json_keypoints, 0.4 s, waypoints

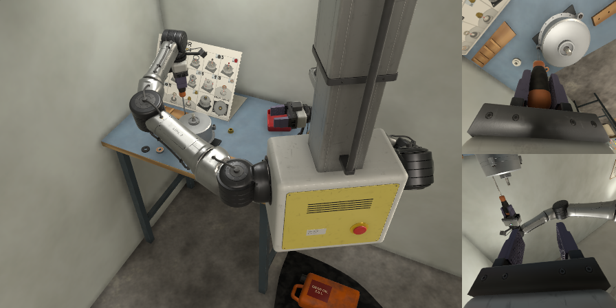R 452 63 1008, -3 100 0, -100 -3 0, 56. L 632 399 1068, 0 0 -100, -98 -19 0, 29. Base. Camera -668 272 1922, 72 -3 -69, -8 -100 -4
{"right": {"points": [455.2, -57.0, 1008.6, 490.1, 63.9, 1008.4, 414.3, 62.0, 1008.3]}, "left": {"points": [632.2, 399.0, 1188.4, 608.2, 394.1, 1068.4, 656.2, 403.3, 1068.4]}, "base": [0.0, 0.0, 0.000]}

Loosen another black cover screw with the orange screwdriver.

{"right": {"points": [454.9, -57.2, 1008.8, 489.7, 63.7, 1008.0, 413.9, 61.8, 1008.2]}, "left": {"points": [634.2, 400.0, 1186.5, 621.6, 382.5, 1066.5, 647.1, 417.1, 1066.5]}, "base": [-0.1, -0.1, 0.000]}
